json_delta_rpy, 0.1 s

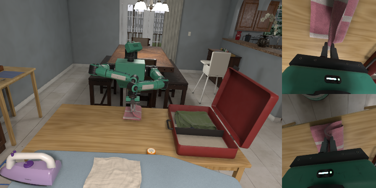R 539 57 897, 0 5 -100, 1 100 5, 8. L 716 49 894, 1 6 -100, 1 100 6, 9. Base. Camera 2038 53 1633, -91 4 -41, 1 100 6

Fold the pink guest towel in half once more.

{"right": {"position": {"x": 0.0, "y": 1.1, "z": -0.1}, "grip": 0.04}, "left": {"position": {"x": 0.0, "y": 1.1, "z": 0.0}, "grip": 0.05}, "base": {"forward": 0.0, "left": -0.1, "turn_left": -0.1}}
